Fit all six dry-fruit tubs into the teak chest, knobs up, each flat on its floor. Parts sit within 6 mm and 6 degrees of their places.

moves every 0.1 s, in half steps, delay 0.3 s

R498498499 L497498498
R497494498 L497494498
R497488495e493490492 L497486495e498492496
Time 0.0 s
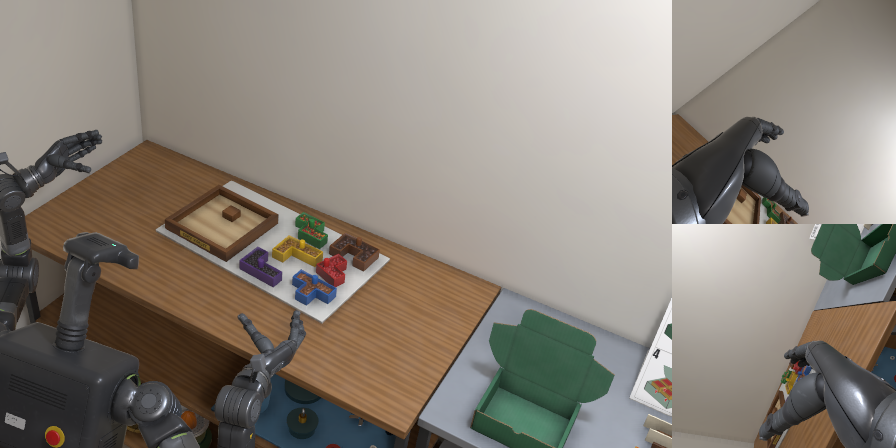C537 R489796557472484595593520531096t515488623i521606624m504606625r487607622l472604602e473873478 L370780678599484498502525403096t515512623i521394624m504394625r487393622l472396602e316872665

R495480493501500498500e487480484 L495478493501500498500e497482490
R495470493e483470479 L495468491e495476483
R495466493e485460478 L495464493e493470479
R497458495e486452476 L497456495e494460475
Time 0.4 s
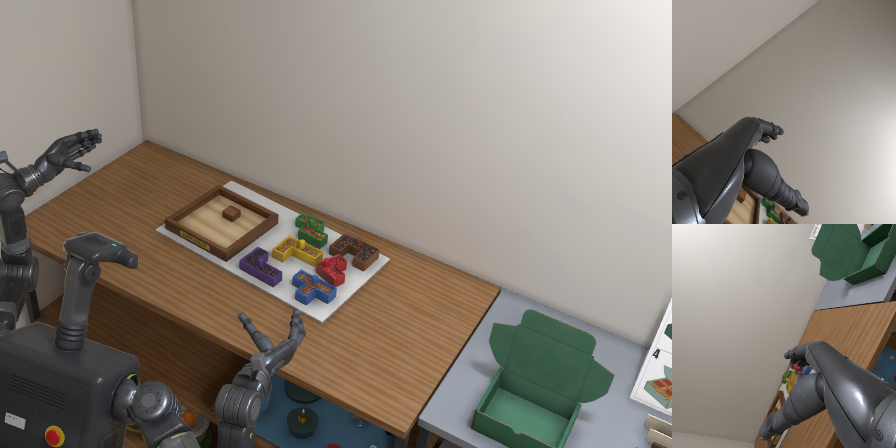C537 R489795556472484595593520531096t515488623i521606624m504606625r487607622l472604602e473872478 L370778678599484498502525403096t515512623i521394624m504394625r487393622l472396602e315871665

R498452496502500501500e485444473 L497450498502500501500e495456473
R497444498e488436473 L497444498e495450473
R497442498e491432475 L498442499e495446473
R497442500e493432474 L498444499e495446473
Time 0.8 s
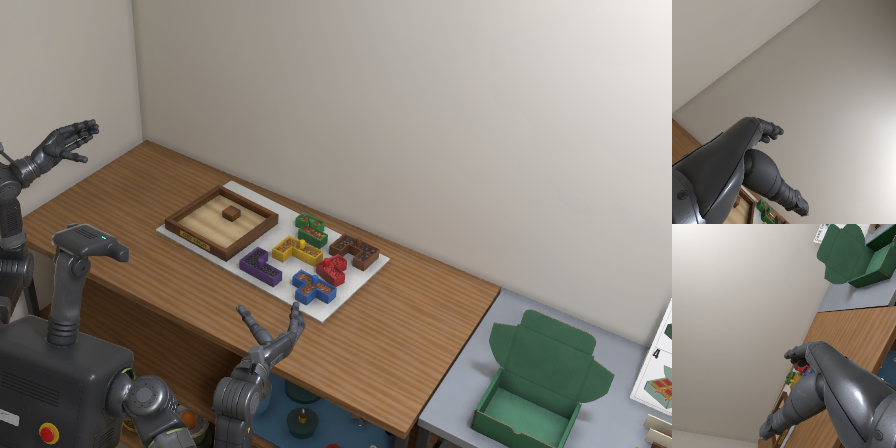C537 R488787555472484594593519531096t515488623i521606624m504606625r487607622l472604602e470865473 L370770676599483498502526403096t515512623i521394624m504394625r487393622l472396602e314864661

R498448499e491438475 L497448498e495452473
R498452499e490440477 L496452499e497454475
R497450498501500498500e492442478 L497450500e496454476
R497454500e492444478 L497456500e496458476
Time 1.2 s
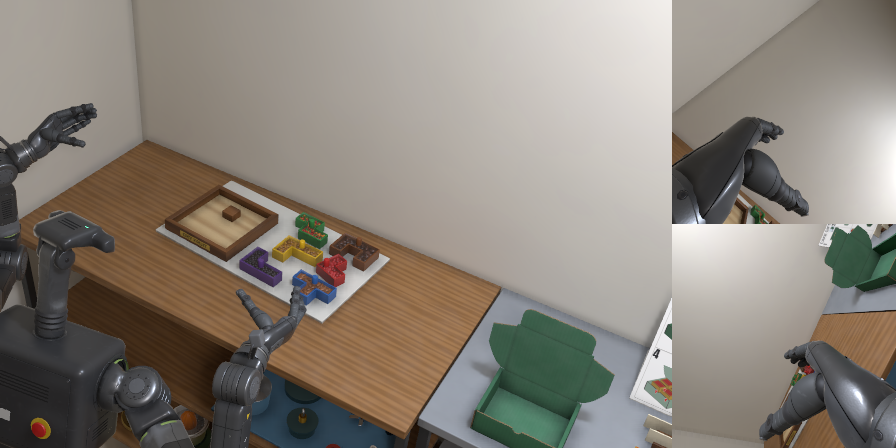C537 R488775555472483594593520532096t515488623i521606624m504606625r487607622l472604602e467849467 L370758676599484498502527404096t515512623i521394624m504394625r487393622l472396602e313851654

R497454500e493444479 L497456500e496458476
R497454500e495442481 L497454500e496456476
R497450500e496438479 L497450500e497450478
R499454502e495440481 L499456502e496454479
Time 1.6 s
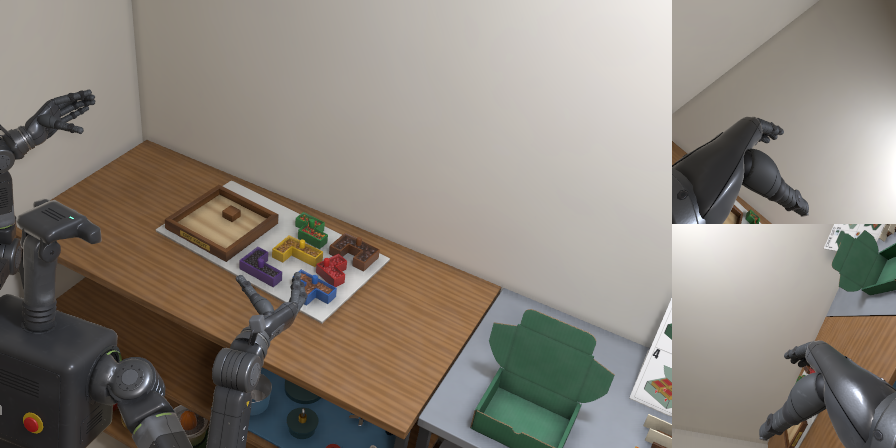C537 R488767555471483594593519532096t515488623i521606624m504606625r487607622l472604602e466840464 L369750676599484498502527404096t515512623i521394624m504394625r487393622l472396602e313844651

R499456502e495442481 L499456502e498456480
R499454502e496440482 L500456503e496454482
R499454502e498440483 L499456502e498454483
R499454502e498442486 L499456502e498456483
